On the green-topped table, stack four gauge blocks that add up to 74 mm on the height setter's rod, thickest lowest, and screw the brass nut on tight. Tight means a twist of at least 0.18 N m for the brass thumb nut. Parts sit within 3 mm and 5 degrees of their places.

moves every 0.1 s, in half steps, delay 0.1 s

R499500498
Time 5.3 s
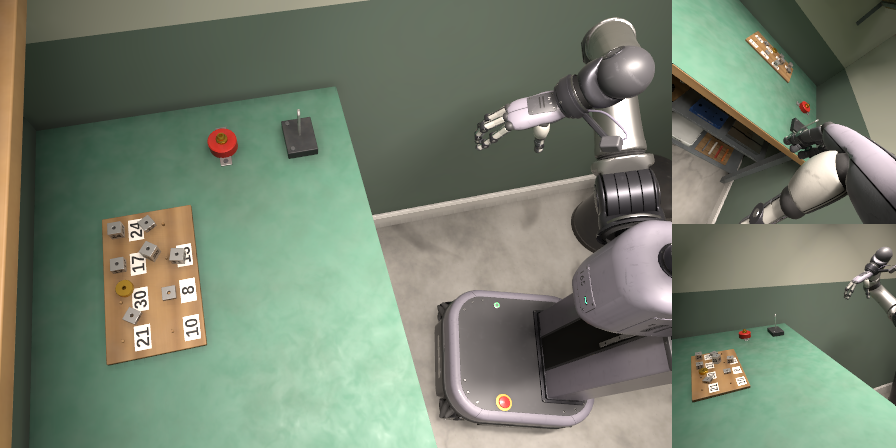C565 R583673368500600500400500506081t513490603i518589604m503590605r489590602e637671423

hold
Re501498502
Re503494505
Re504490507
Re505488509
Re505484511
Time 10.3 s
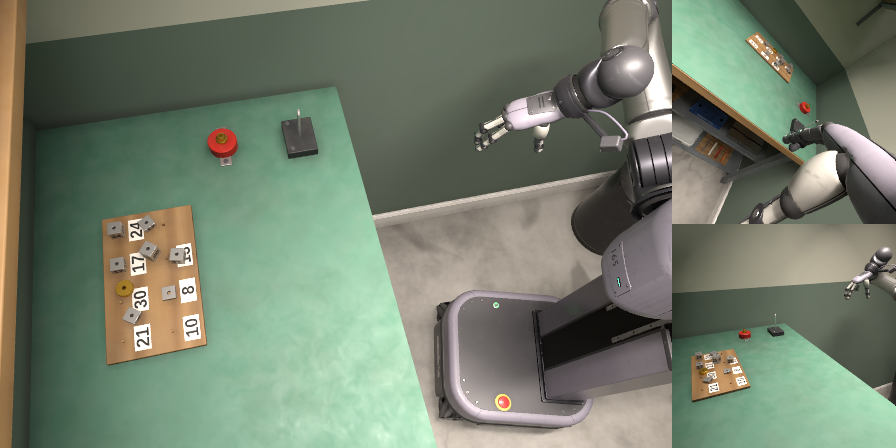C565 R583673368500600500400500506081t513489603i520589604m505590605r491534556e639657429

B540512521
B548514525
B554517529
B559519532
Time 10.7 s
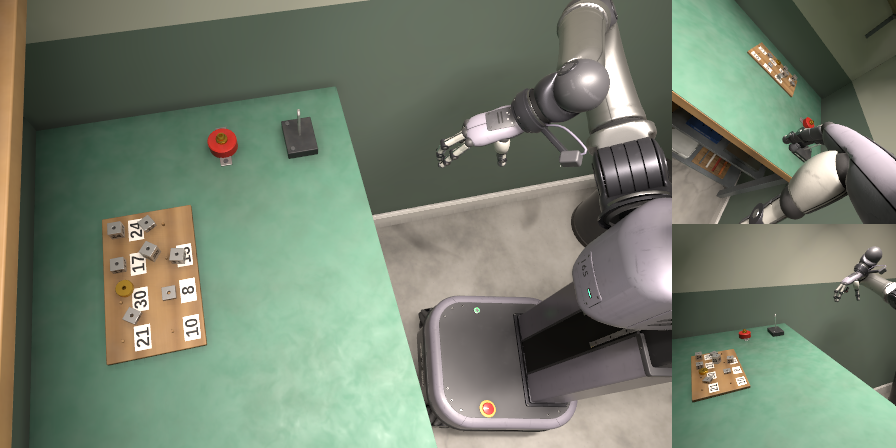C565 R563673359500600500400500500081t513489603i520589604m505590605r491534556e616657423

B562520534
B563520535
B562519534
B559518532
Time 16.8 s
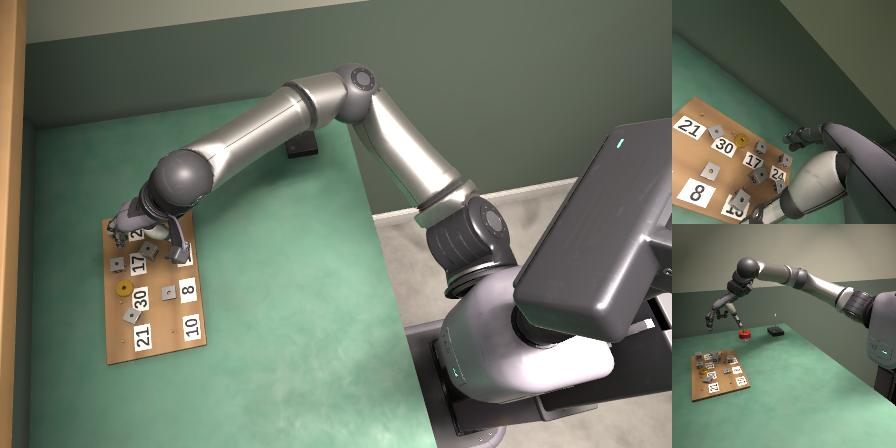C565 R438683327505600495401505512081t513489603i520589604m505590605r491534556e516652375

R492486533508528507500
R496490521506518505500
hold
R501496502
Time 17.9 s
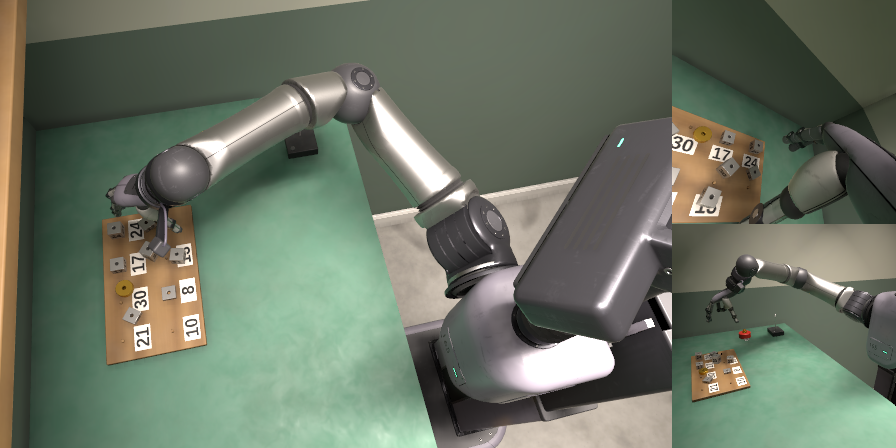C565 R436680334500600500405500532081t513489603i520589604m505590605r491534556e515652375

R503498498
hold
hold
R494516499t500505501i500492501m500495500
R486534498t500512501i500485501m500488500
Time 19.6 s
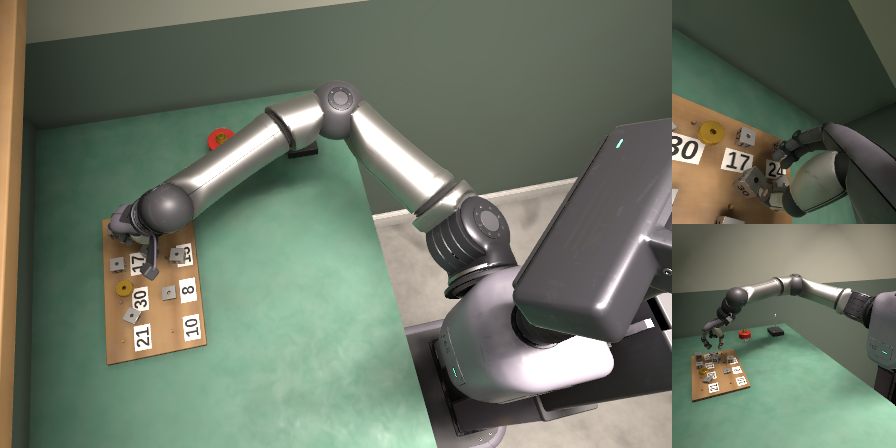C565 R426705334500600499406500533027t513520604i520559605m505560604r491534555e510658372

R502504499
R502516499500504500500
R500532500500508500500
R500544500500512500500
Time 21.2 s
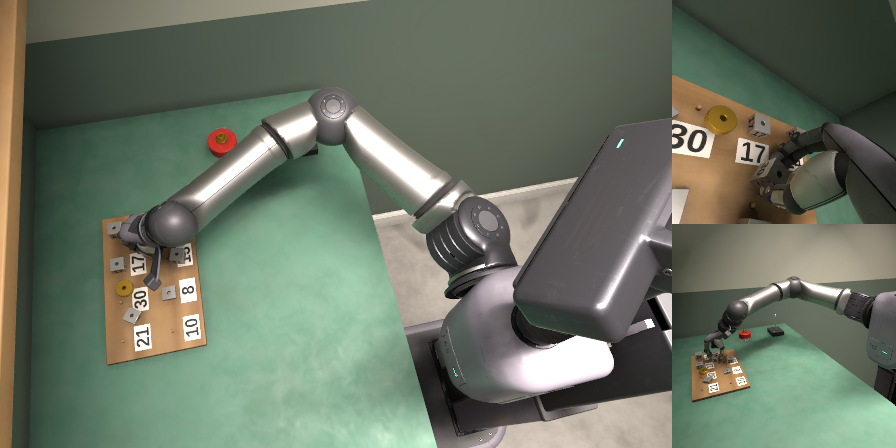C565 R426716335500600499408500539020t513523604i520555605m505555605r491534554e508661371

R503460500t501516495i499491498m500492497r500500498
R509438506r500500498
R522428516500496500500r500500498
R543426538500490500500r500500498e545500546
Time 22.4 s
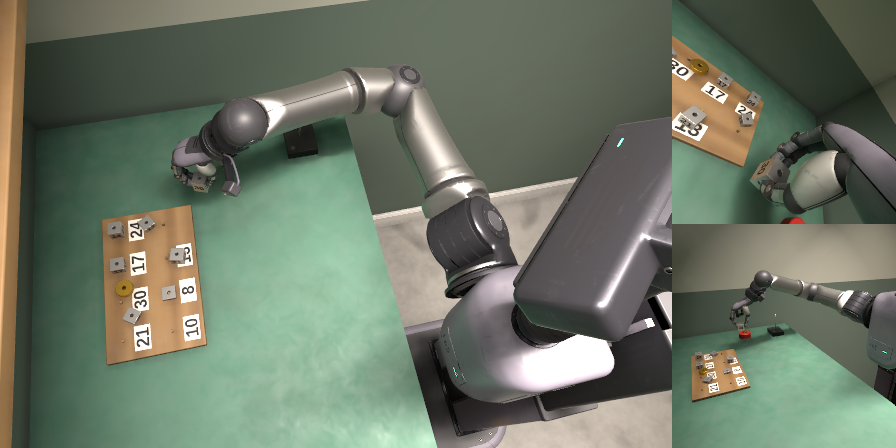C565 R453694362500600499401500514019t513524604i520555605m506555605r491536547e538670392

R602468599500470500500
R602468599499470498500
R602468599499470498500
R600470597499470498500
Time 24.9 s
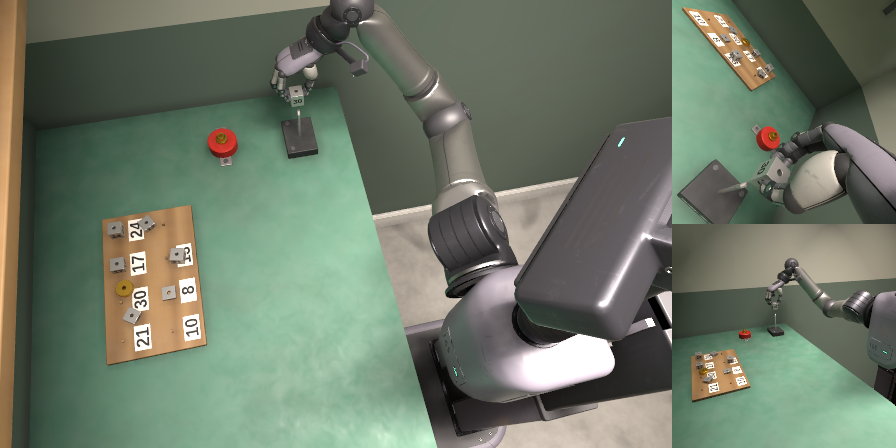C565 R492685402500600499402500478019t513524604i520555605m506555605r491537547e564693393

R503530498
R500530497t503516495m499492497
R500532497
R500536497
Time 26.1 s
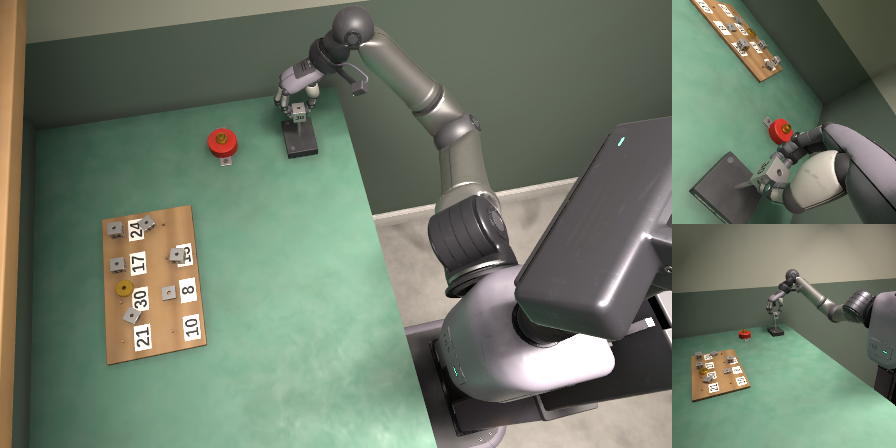C565 R493698402499600498402499479019t514523604i520555605m505555605r491537547e570699391

R499540496
R500550497500496500500
R500554497500496500500
R500554497500496500500t501512497i499493498m500494498
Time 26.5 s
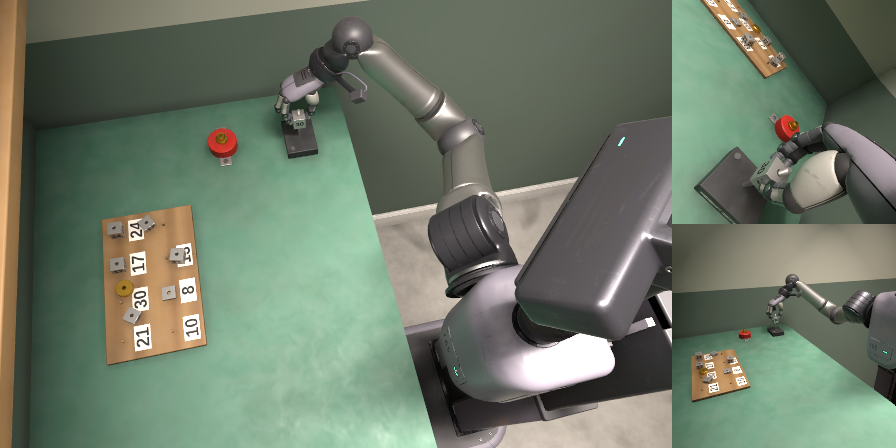C565 R493703402498600498402498478019t514523604i520555605m505555605r491537547e573701390

R499544496t500504499i500498499m500498499e510520487
R499534496t500499500i500501500m500501500
R499520496t500498500i500502500m500502500
R500512497t501497500i500504500m500503500
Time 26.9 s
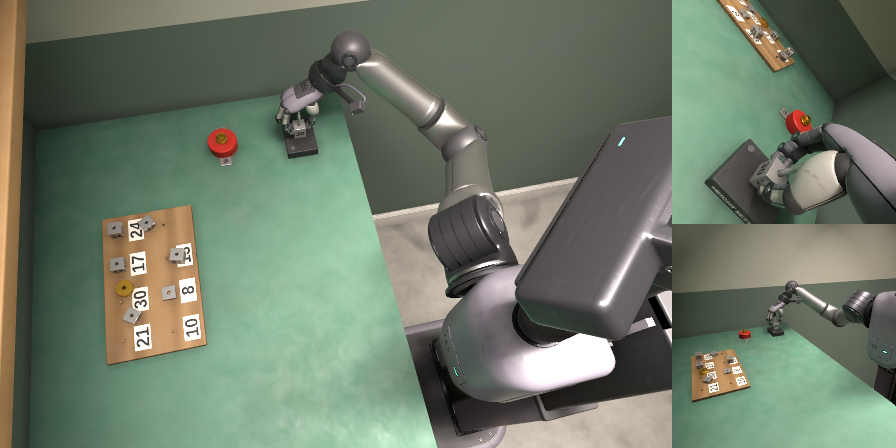C565 R493712402499600498403498476022t513521604i520556605m505556605r491537547e575704388

Rt501496500i500504500m500504500
Rt500496500i500505500m500505500r500498503
Rt499497500r500497505
Rr500498506
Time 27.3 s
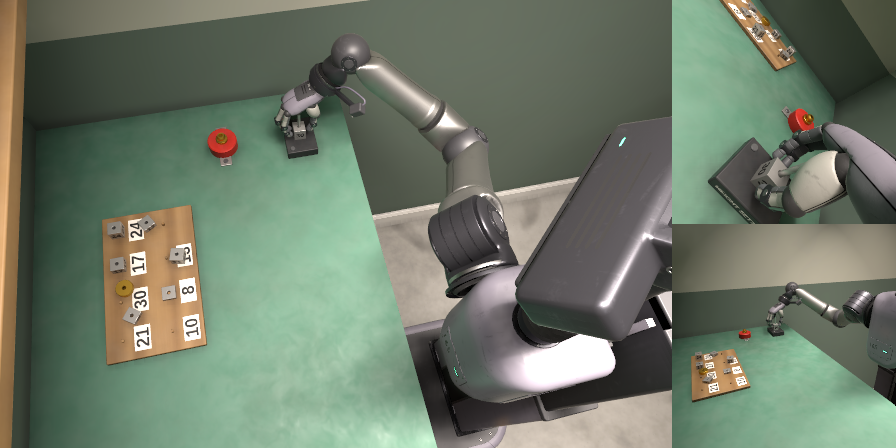C565 R493713402498600498403498476031t514518604i520561605m505561605r491535548e576705387

Rr500499505
hold
R499488498r500500502
R499470498
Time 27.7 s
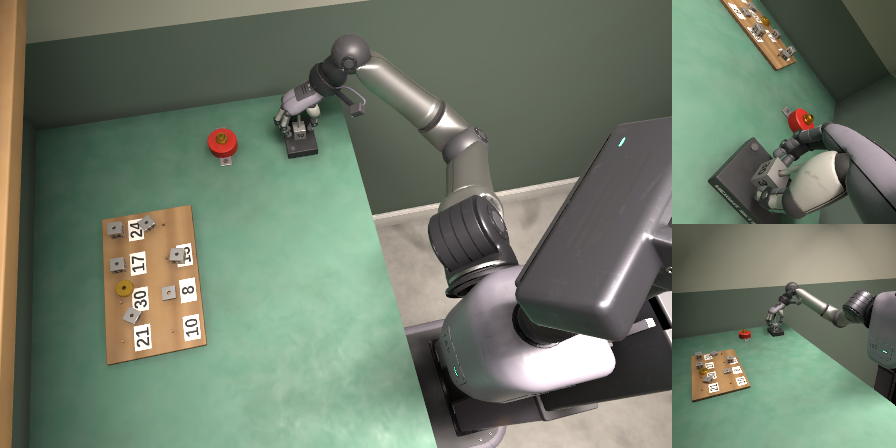C565 R493713402499600498403498476033t513517604i520562605m506562605r491534554e576705387

R499444498r500500501
R499418498
R497408492500498500500e462464523
R491412484500496500500e458466521
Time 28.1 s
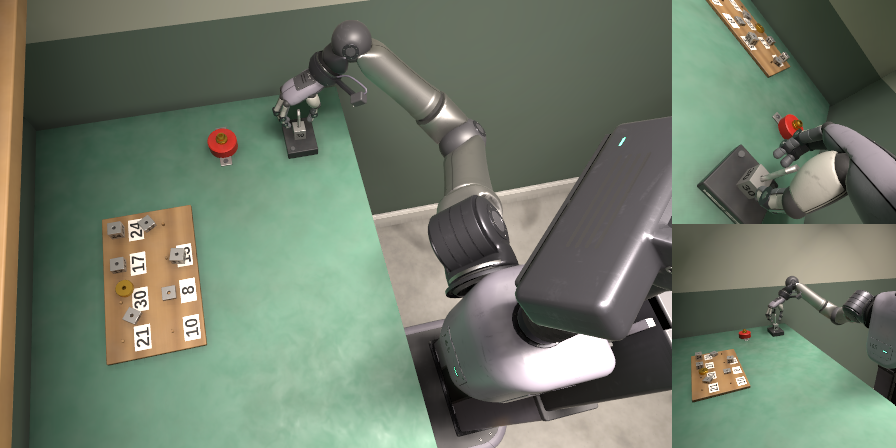C565 R493703402499600498403498476033t513517604i520562605m506562605r491534555e574702389

R477430470500488500500
R462452449502478499500
R447472432502468499500
R438490421502460499500
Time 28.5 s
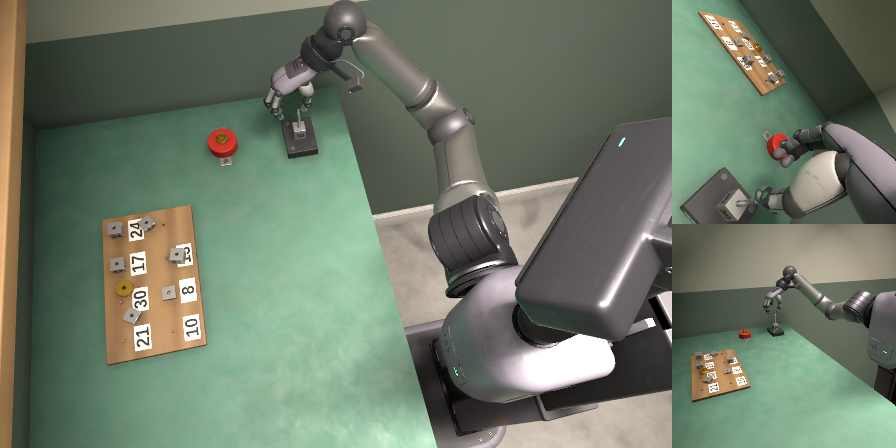C565 R489693397499600498405498469033t513517604i520562605m506562605r491534555e567696392

R436500418501454502500
R436508418501452502500
R436510418501452502500
R438512417500452500500
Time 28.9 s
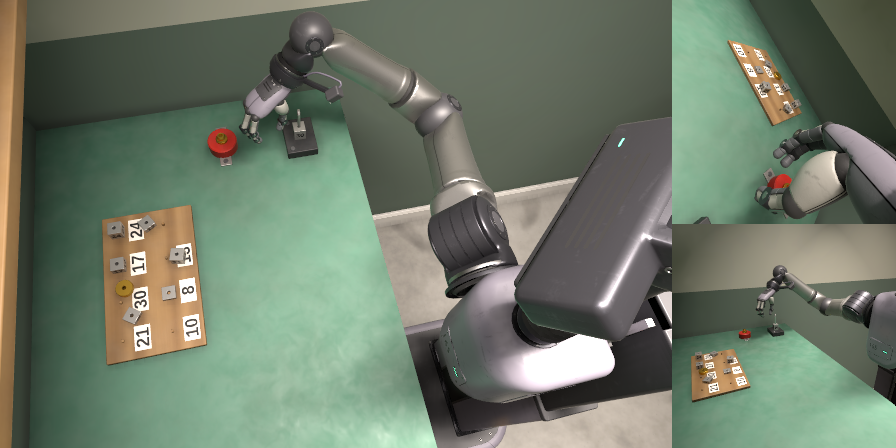C565 R478693384499600499416499446033t513517604i520562605m506562605r491534555e559690394

R438514417500452500500
R438514417500452500500
R436514418500452500500
R436514418501452502500
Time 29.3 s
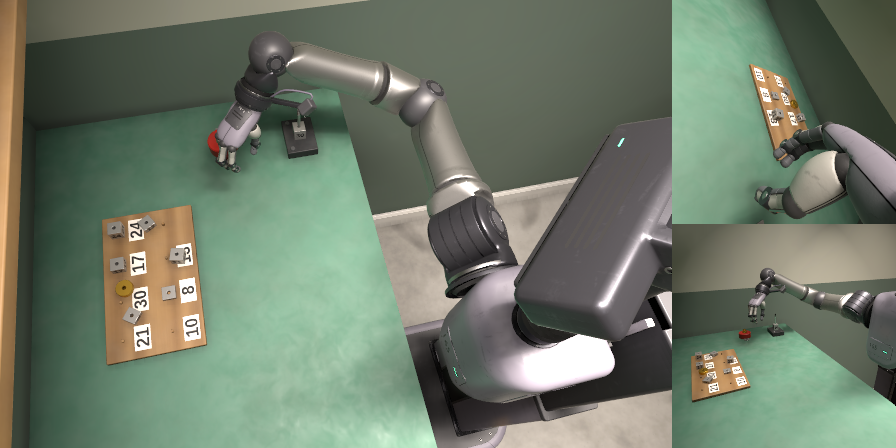C565 R468695370500600499434499425033t513517604i520562605m506562605r491534555e550682395

R437514420501452502500
R439512418501452502500
R439514418500452500500
R438514417500452500500
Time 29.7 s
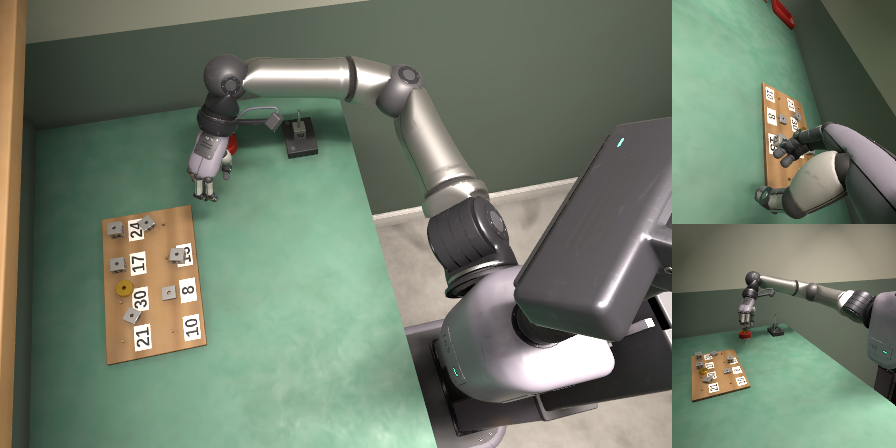C565 R458697357500600500458500409033t513517604i520562605m506562605r491534555e538671392

R437516420500452500500
R437518420501452502500
R438524421500454503500
R440534420498458501500
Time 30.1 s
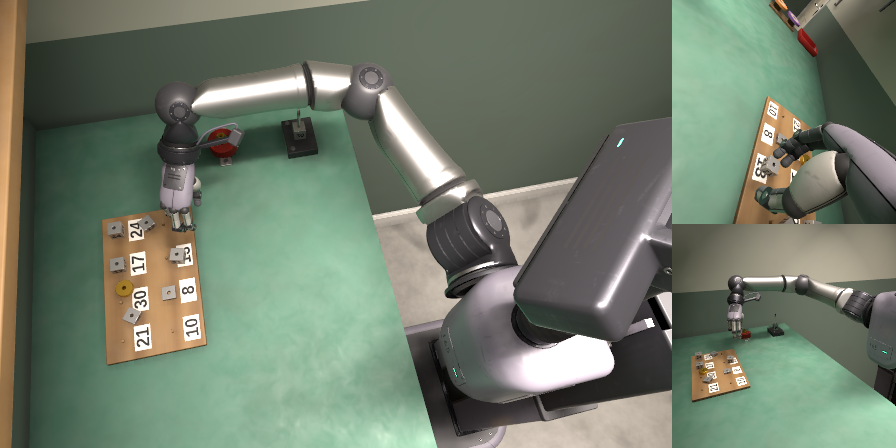C565 R447700344500600500484500401033t513517604i520562605m506562605r491534555e522660383

R450540430498468501500
R464544449500480500500
R480538470
hold
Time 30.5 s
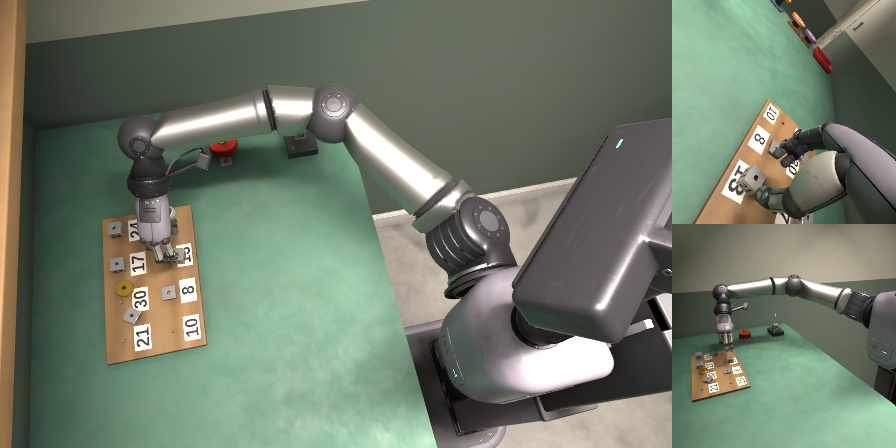C565 R439707334501600500501500400033t513517604i520562605m506562605r491534555e509659371

hold
hold
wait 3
R504498499
hold
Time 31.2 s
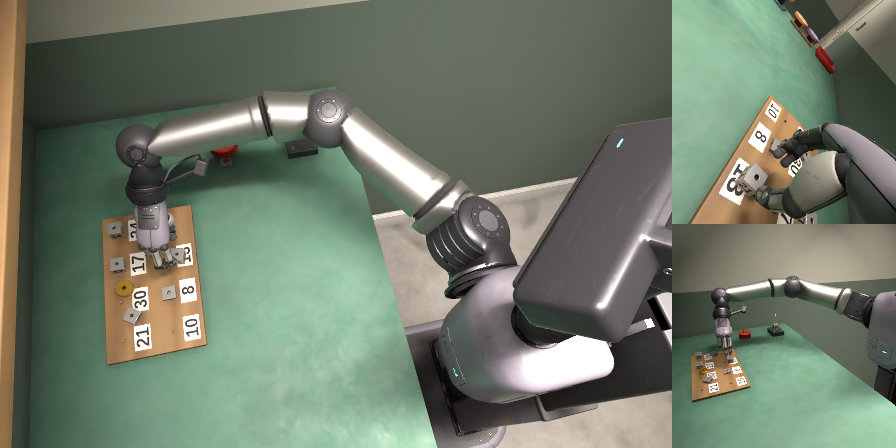C565 R438709333500600500502500400033t513517604i520562605m506562605r491534555e507660369

R504498499
hold
hold
R503508498
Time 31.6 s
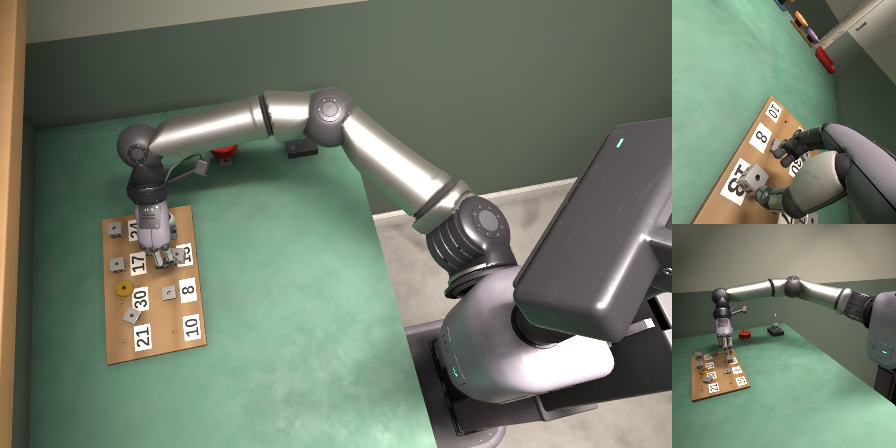C565 R439709333500600500502500400033t513517604i520562605m506562605r491534555e507660369

R503520498
R503532498
R503538498
R502536499
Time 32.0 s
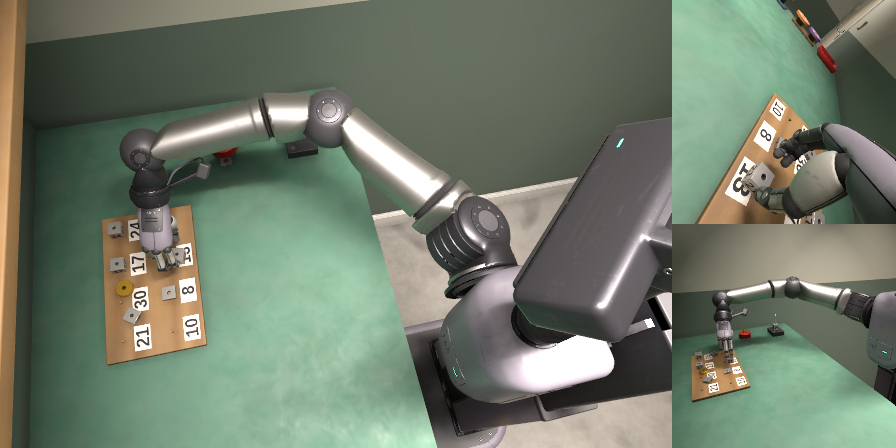C565 R439713333500600500502500400033t513517604i520562605m506562605r491534555e507661369

R502530499t499504500i500495500m500496500
R502520499t499505500
R502510499i500495500m500495500
Rt500504500i500494500m500495500
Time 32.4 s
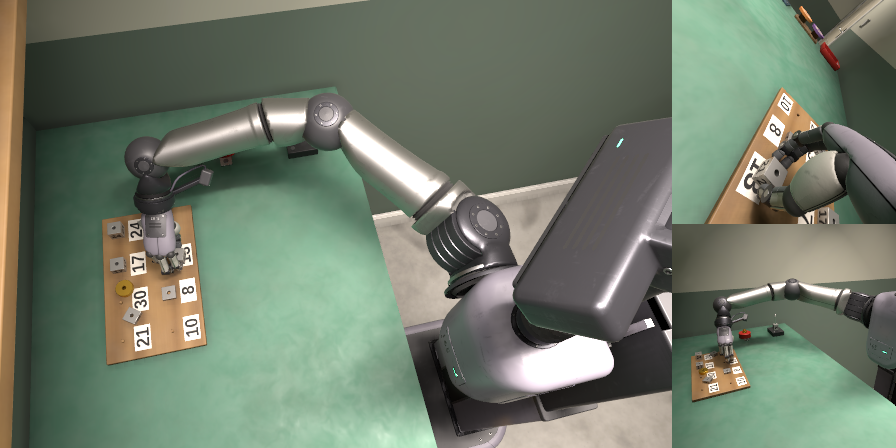C565 R439718333500600500502500400026t512520604i520558605m505559605r491534555e507663369

Rt500504500i500494500m500496500
Rt500499500i500494500m500495500
Rt501504499i500498499m500499499
Rt501512497i499496498m500497498r500500498
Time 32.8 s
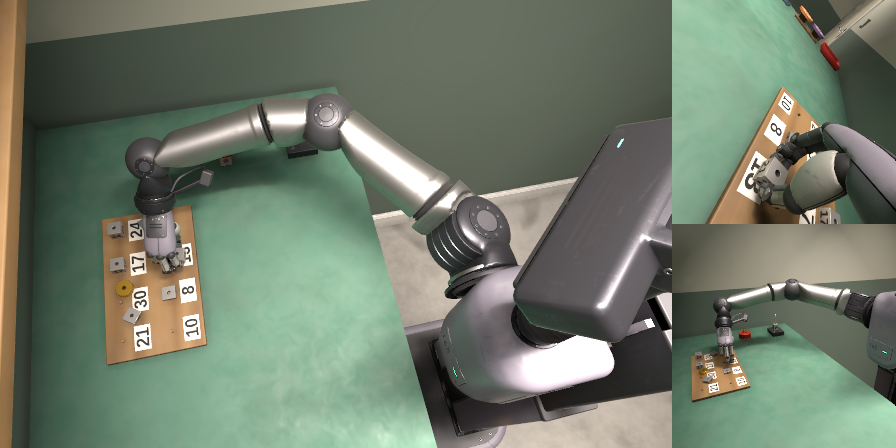C565 R439718333500600500502500400021t512520605i520554606m506554605r491534555e507663369

Rt502519495i499494498m499495498
R502488499t502518495i499493498m499494498r500500497
R503470498i499491497m499492497
R508450504500504500500r500500498
R519436518501508502500r500500498
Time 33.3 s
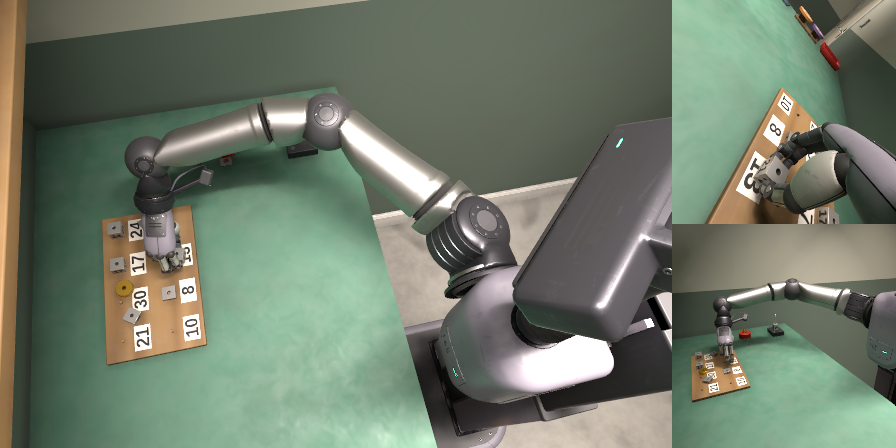C565 R439717333501600500502500400019t512523604i520555606m505555605r491534553e507662370

R530432537500518500500r500500498
R544438555500530500500
R554450565500542500500r500501498
R560460570500546500500
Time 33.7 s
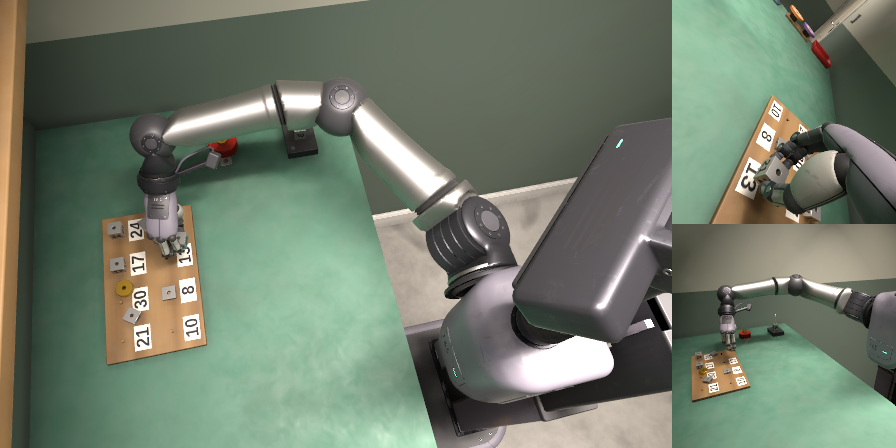C565 R442706338500600500493500400019t512523604i520554605m505555605r492534550e513659376

R561468572498548501500
R561472572498548501500r500501498
R558474571499548498500
R558476571499548498500
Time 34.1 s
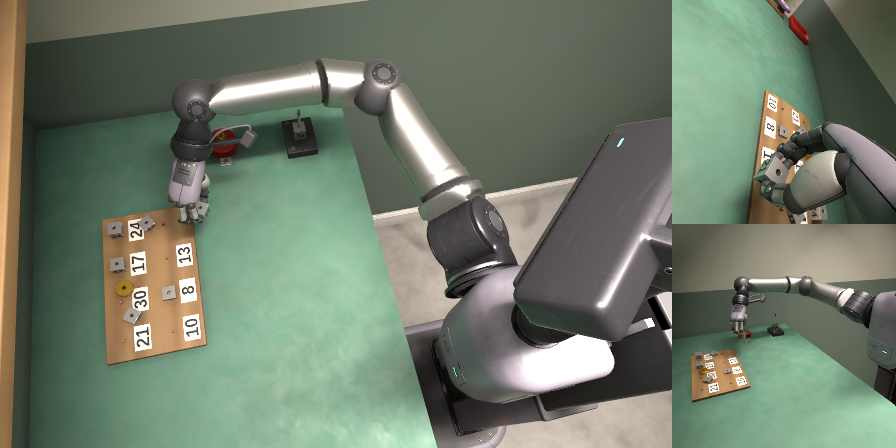C565 R452701351499600500467499406019t512523604i520554605m505555605r491535549e529664388

R560476573499548498500
R561476574500550500500
R561474574500550500500e567572512
R560474573500550500500e563558508
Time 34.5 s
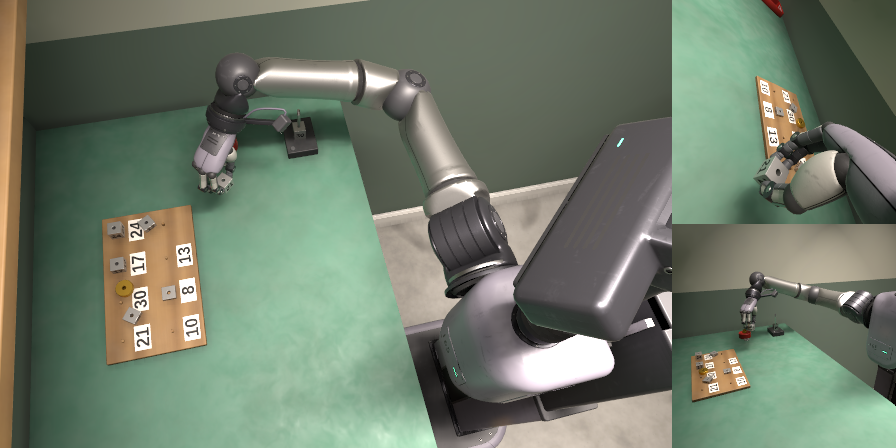C565 R462697363500600499442499418019t512523604i520554605m505555605r491536547e543676394

R560474573500548497500e557552502
R561476574500548497500
R559474576499548498500
R559476576500548500500
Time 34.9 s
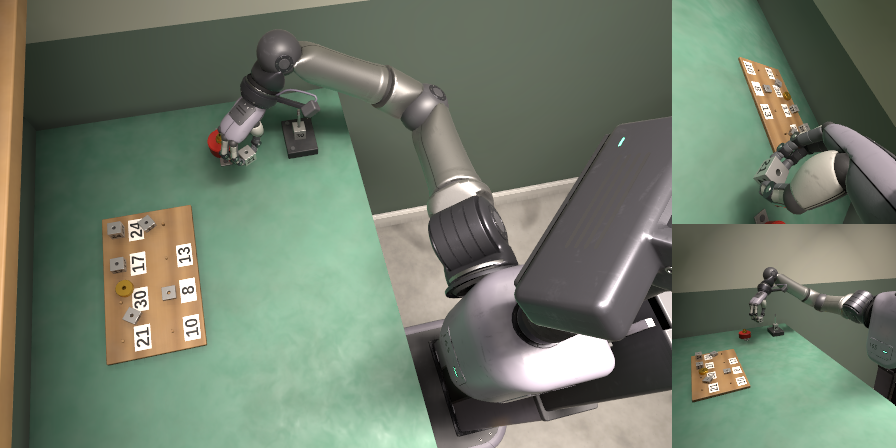C565 R472693375500600499422499438019t512523604i520554605m505555605r491536547e552686395

R560476573500548500500
R560476573500548497500
R560478573500546497500
R561480574500540497500
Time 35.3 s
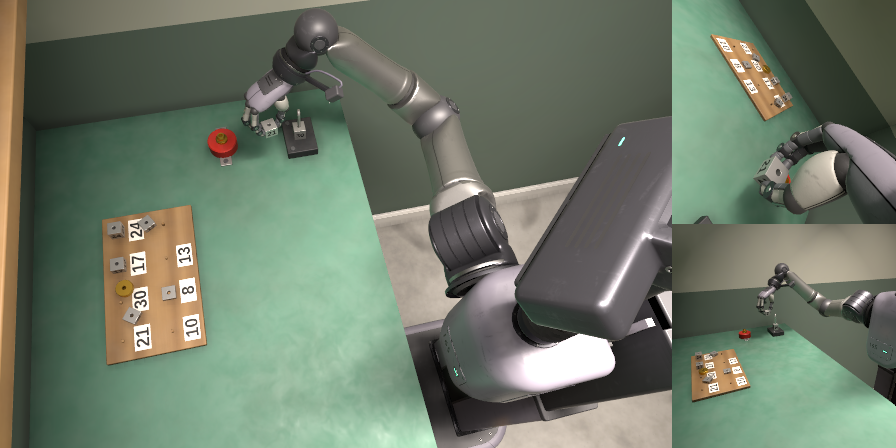C565 R481689388499600498408498461019t512523604i520554605m505555605r491536547e559692394

R554488569500530500500
R544498555500518500500
R529504536
hold
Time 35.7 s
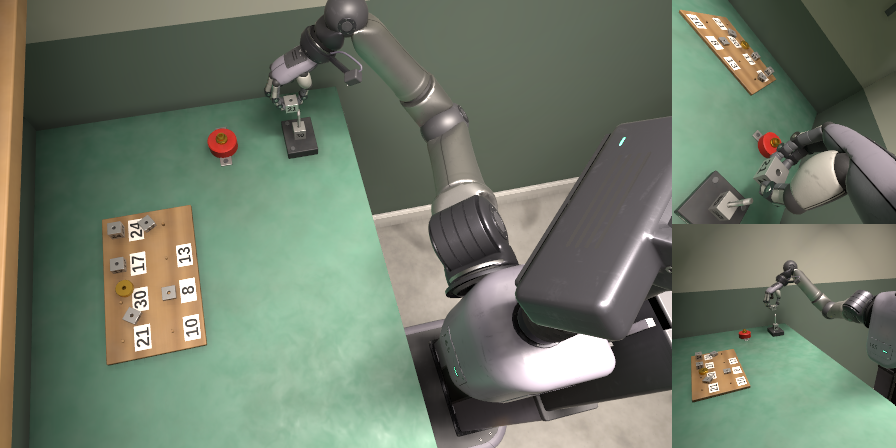C565 R490687399499600498402499479019t512523604i520554605m505555605r491536547e564695393

hold
R502500499502500499500
hold
hold
hold
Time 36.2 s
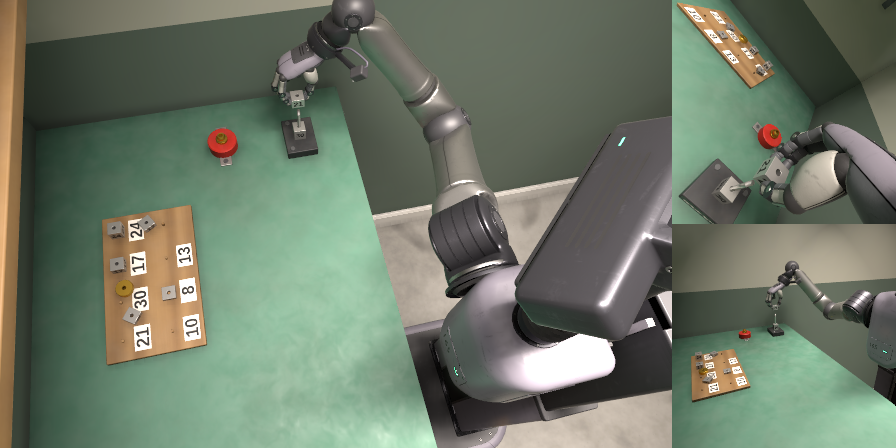C565 R492688402500600498402499481019t512523604i520554605m505555605r491536547e565696393

hold
R498498497
R496498495
hold
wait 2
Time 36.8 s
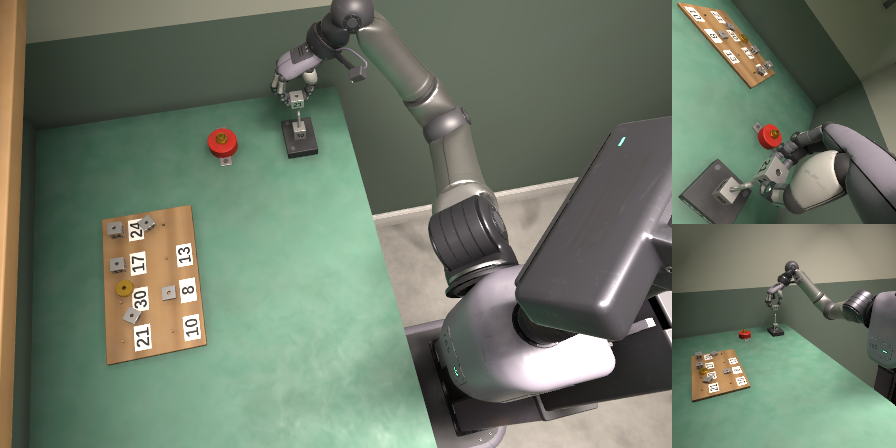C565 R492688402500600498402499481019t512523604i520554605m505555605r491536547e565696393

hold
R502508499
R503518500503498500500
R504526502
R503528500503498500500
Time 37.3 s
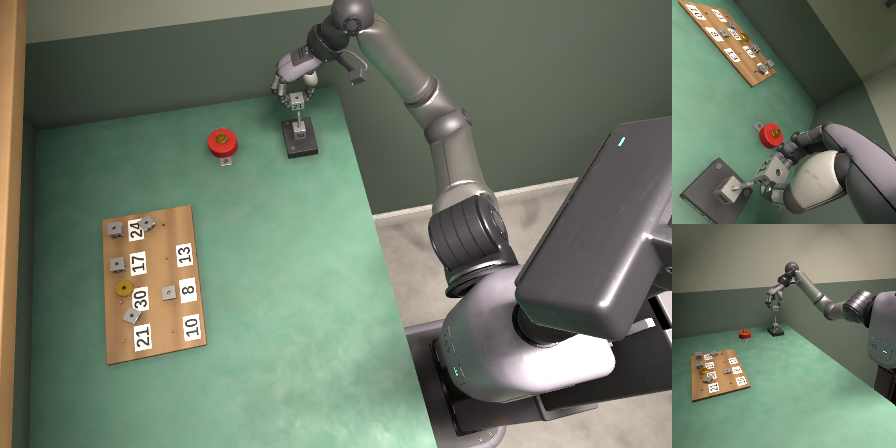C565 R492690402500600499402499480019t512523604i520554605m505555605r491536547e565696392

R502528499
R500530497e508520491
R500534497
R500538497
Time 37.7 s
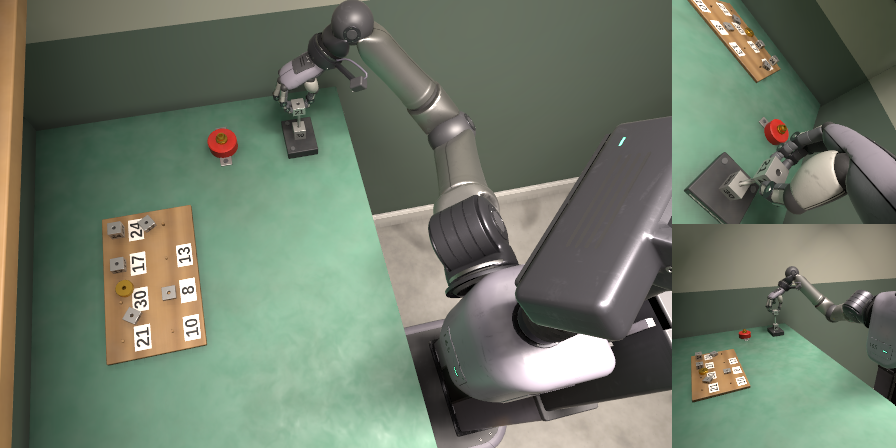C565 R493694403500600500402500480019t512523604i520554605m505555605r491536547e568699391

R500528497
hold
R499504498
hold
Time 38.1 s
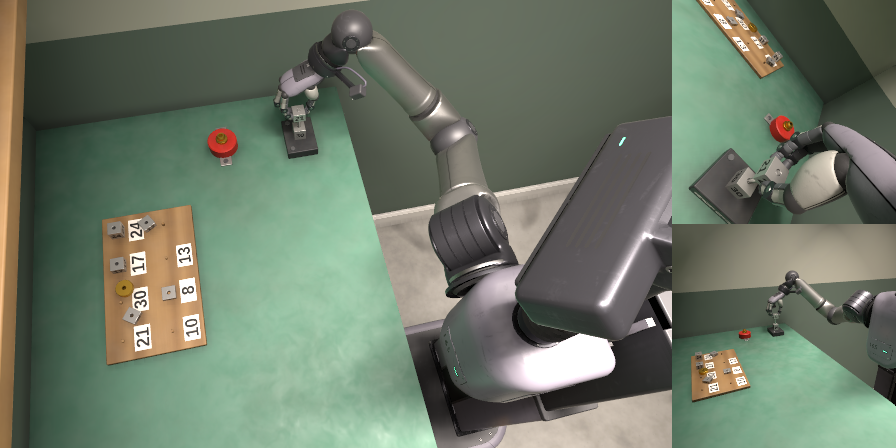C565 R493699403499600500402499480019t512523604i520554605m505555605r491536547e569702390

hold
hold
R500508497t501517495m501493498r500501499
R500518497
R500528497
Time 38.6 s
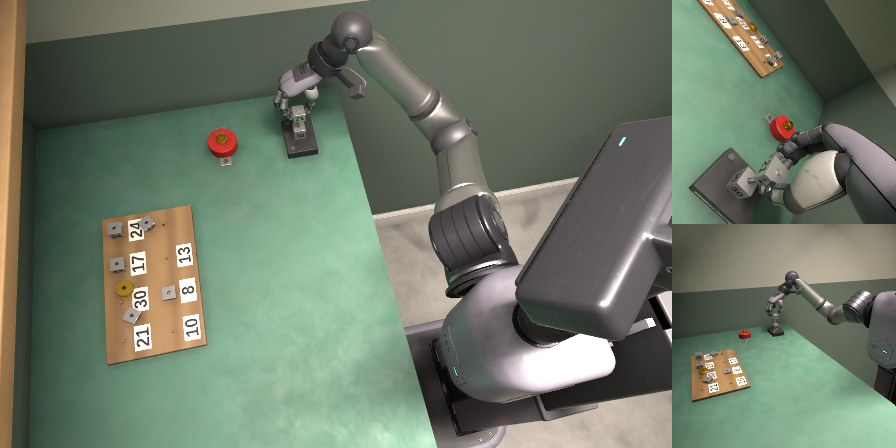C565 R493700403499600500402499480019t512523604i520554605m505555605r491536547e569702390

R499532498t501513496i498493498m499494498
R499530498t501504499i499498499m499498499
R499526498t500499500i500501500m500501500
R499516498t500498500i501502500m500502500
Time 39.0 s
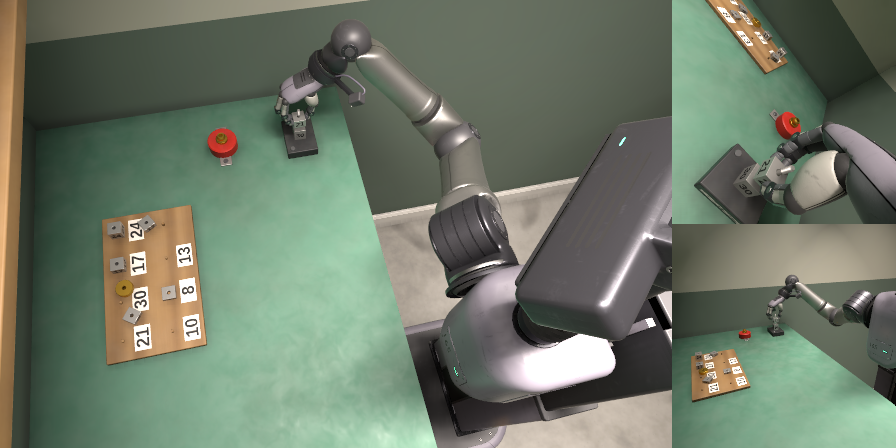C565 R493705403500600500402500480020t512523604i520554605m506555605r491536546e572704388

R500510497t500497500i501503500m500503500
Rt500496500i500504500m500504500
Rt501496500i500505500m500505500r500499504
Ri499504500r500497505
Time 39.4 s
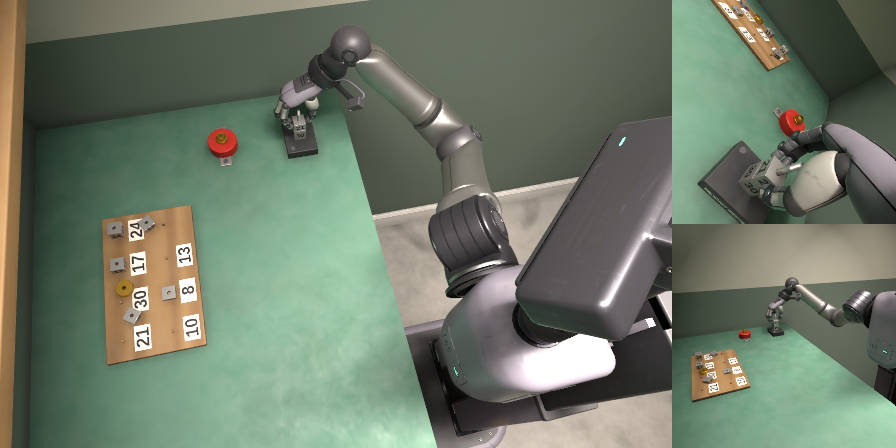C565 R493707403499600500402499480026t512519604i521558605m506558605r491536546e573705388

Rr500498506
Rr500499505
Rr500500504
R499488498m499500500
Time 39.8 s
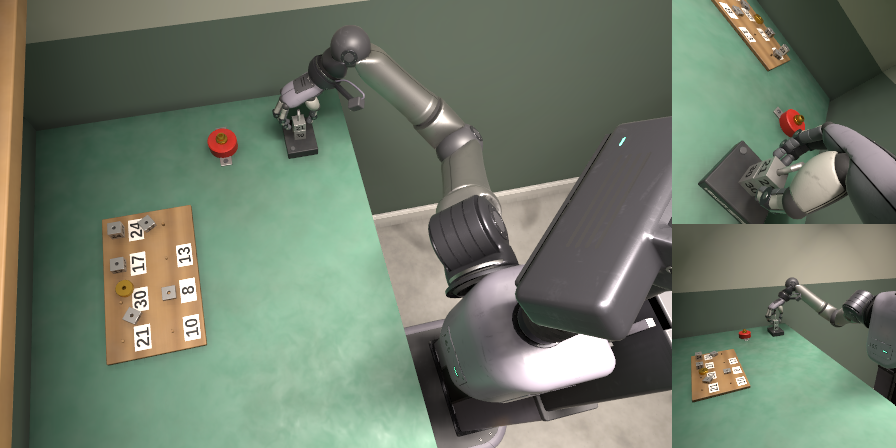C565 R493707403499600500402499480033t513517604i520562605m506562605r491534553e573705388

R499468498
R498446497e475480514
R496428495e466472518
R485426486500498500500
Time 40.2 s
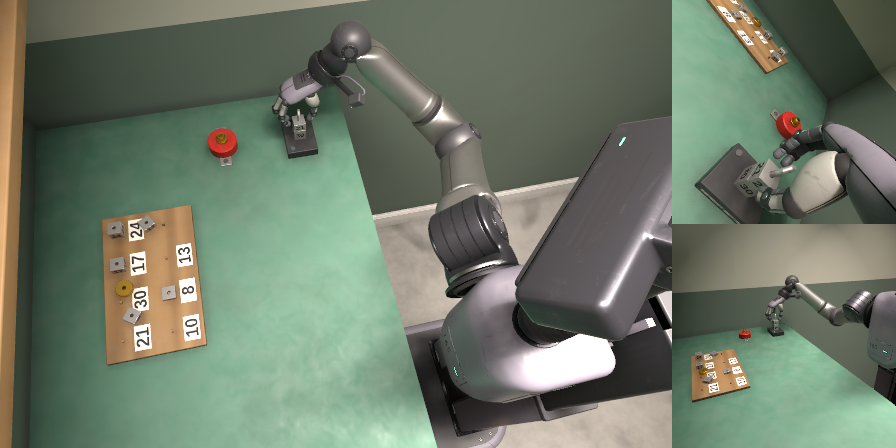C565 R493704403500600500402499480033t513516604i520562605m505562605r491534555e571703389

R465436474500494500500
R440458453500488500500
R414480435502480499500
R396498421500476500500
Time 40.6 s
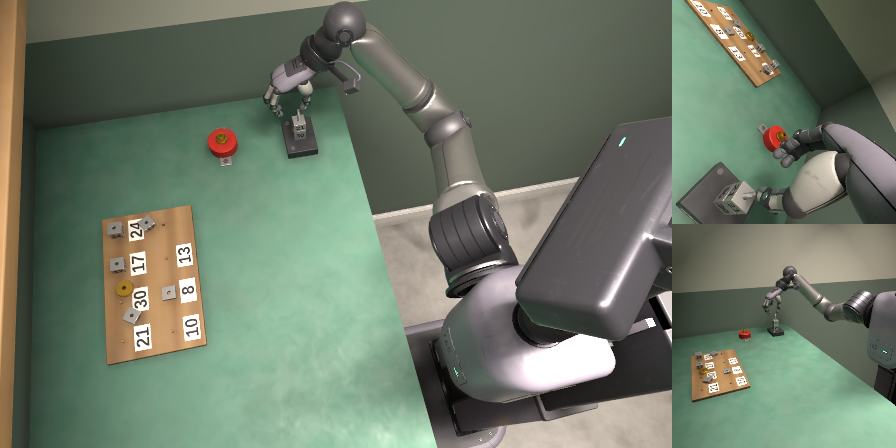C565 R489694400499600500402499478033t513516604i520562605m505562605r491534555e564697392

R388512414500472500500
R387518412500472500500
R387522412500472500500
R385522414500472500500
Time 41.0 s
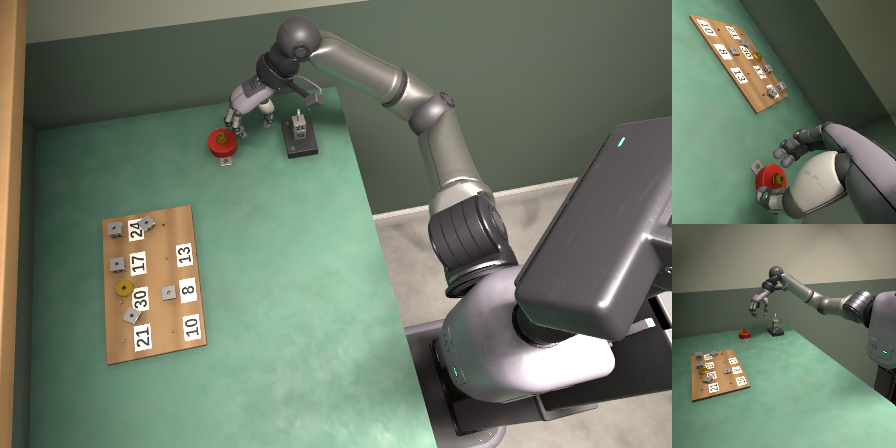C565 R470694386500600500407500463033t513516604i520562605m505562605r491534555e555687395

R384524412498470501500
R384524412500470503500
R385524414500470503500
R385524414500472503500
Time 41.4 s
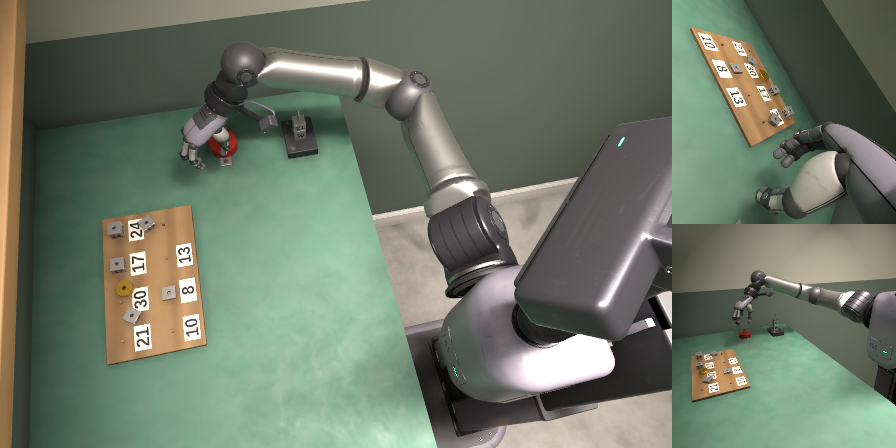C565 R454697374501600500414501450033t513516604i520562605m505562605r491534555e541673393

R385526414500472503500
R390534417500474503500
R400542423501476502500
R418548437500482503500
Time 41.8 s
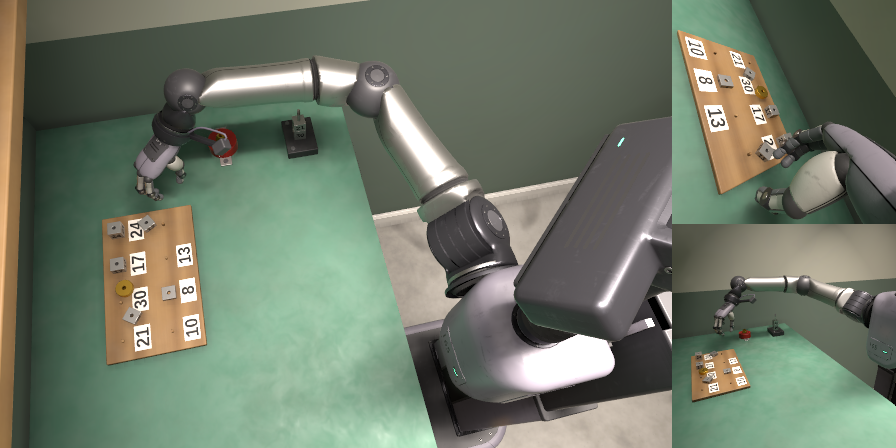C565 R433702358501600500424500435033t513516604i520562605m505562605r491534555e522660383

R444550455
R471540474
R489522488
hold
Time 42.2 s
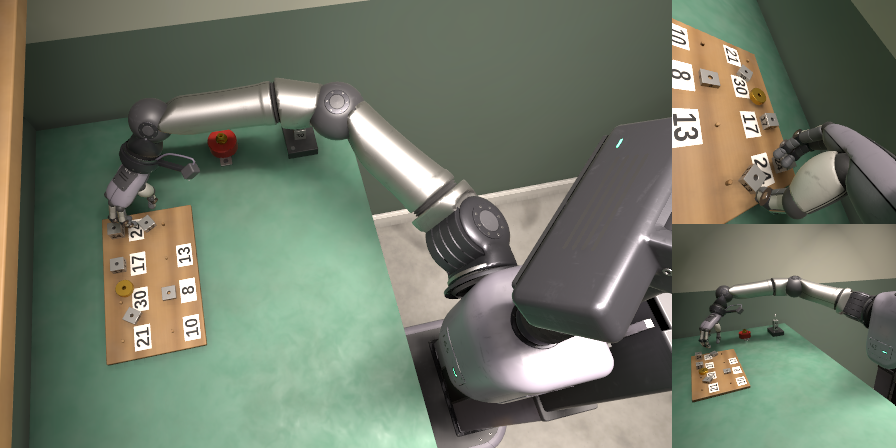C565 R422709350500600500430500429033t513516604i520562605m505562605r491534555e510660373

R500500497
hold
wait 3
R504498499
R506498501
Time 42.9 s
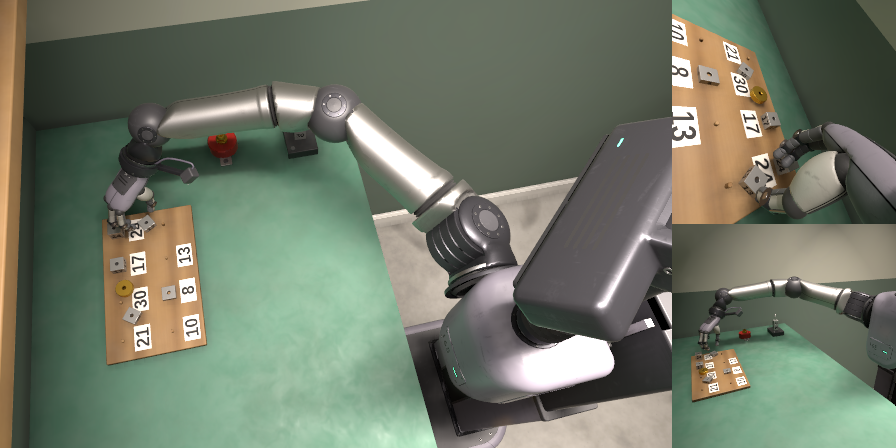C565 R421711349500600499430499429033t513516604i520562605m505562605r491534555e510661372

hold
hold
hold
R500514497
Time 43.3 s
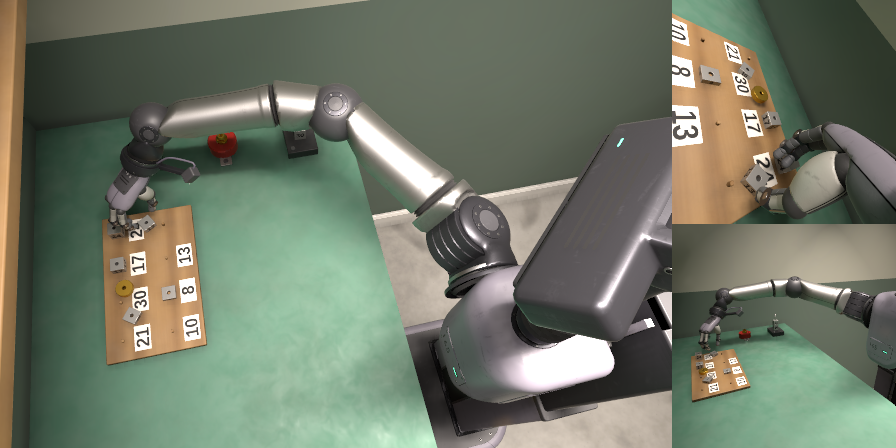C565 R422711350500600499430499429033t513516604i520562605m505562605r491534555e510661373

R500528497
R500540497
R500540497500502500500t500504500i500496500m500496500
R502530496t500505500i500495500m500495500
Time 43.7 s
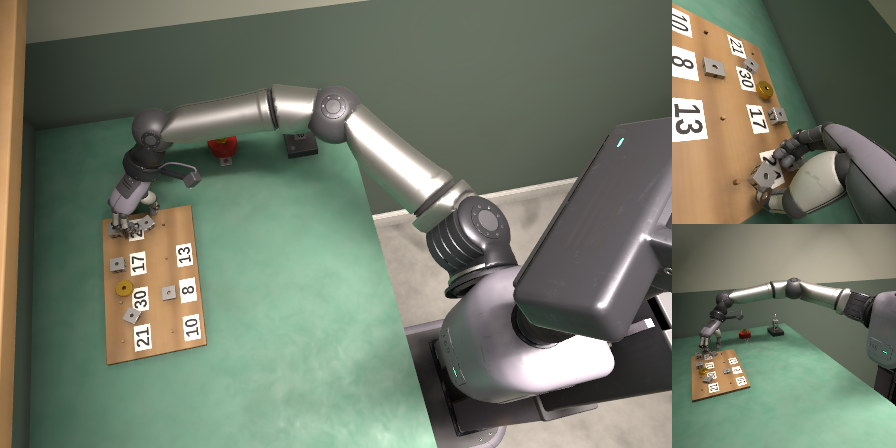C565 R422716350500600500430499429033t513516604i520562605m505562605r491534555e510662373

Rm500495500
R503506498t500504500i500495500m500495500
Rt500504500i500495500m500495500
Rt500504500i500495500m500495500
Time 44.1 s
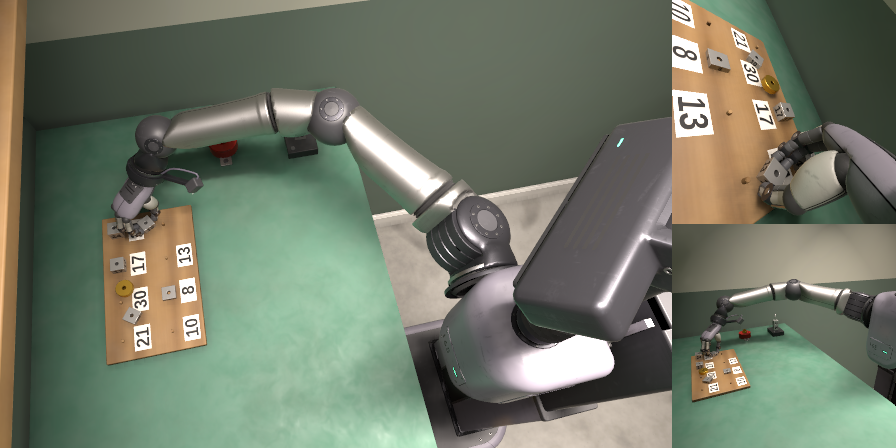C565 R422719349500600499429499429022t513521604i520556605m505556605r491534555e509664373

Rt500504499i500499499m500499499
Rt501511497i499497499m500497498r500500498
Rt502517495i499494498m500494497
R502488499i499493498m500493497r500500498
R502472499t501516495i499491497m500491497r500500498
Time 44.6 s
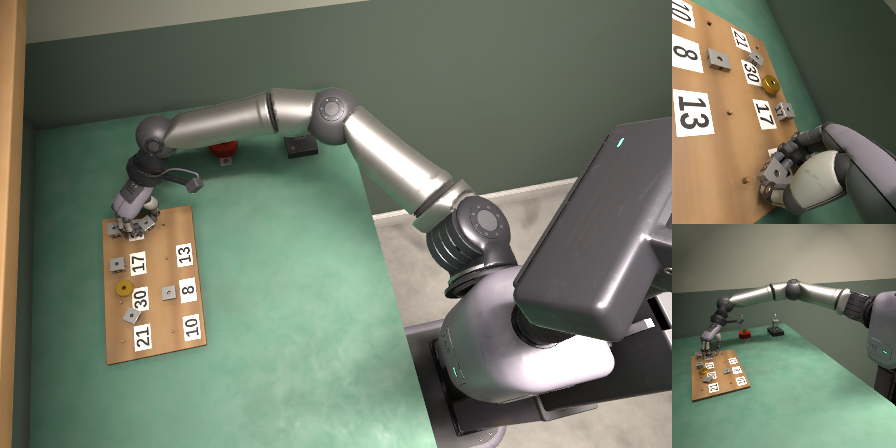C565 R422719350500600499429499429020t513523604i520555605m505555605r491534554e509664373

R506452501r500500498
R512436506r500500498
R529430518500506500500i499492498r500500498
R553432538500512500500e560490553
